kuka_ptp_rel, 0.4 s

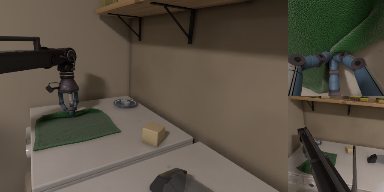R joints 52 246 246 -6 -95 -51, 595 -729 33, -14 0 -99, 99 -1 -14, 4, tips 0 -19 143, 5 -3 146, -4 -3 146. Torso joints 646. Camera -232 -607 362, 81 -50 -30, -51 -86 4

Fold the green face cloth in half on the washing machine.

PTP_REL {A1 4.06, A2 -22.7, A3 -22.8, A4 -0.41, A5 0.55, A6 -4.05}
GRIP(40.0)
